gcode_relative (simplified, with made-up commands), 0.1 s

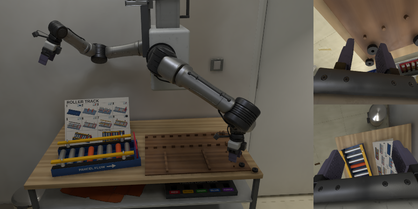R 635 -90 540, 50 0 -87, 0 -100 0, 94. L -323 184 69, 1 0 -100, -63 -78 0, 44. Base. Camera 95 1270 810, -2 -93 -37, -100 4 -3

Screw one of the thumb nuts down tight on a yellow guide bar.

T2 G91 G1 X-10.8 Y-0.2 Z-2.3 A0.3 B-0.3 C3.2 S43.7
